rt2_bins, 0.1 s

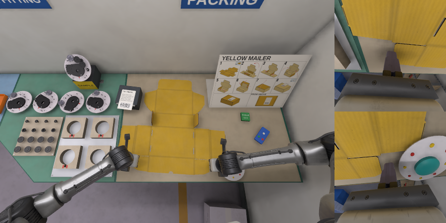R 201 -251 33, 0 0 -100, -16 -99 0, 0. L 304 152 32, 0 0 -100, -33 -94 0, 0. Base. Head -11 69. Camera 215 -11 835, 36 -7 -93, -20 -98 0

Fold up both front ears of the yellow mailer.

0 129 130 125 128 128 128 255 129 129 125 128 128 128 255 128 128 128 128 128
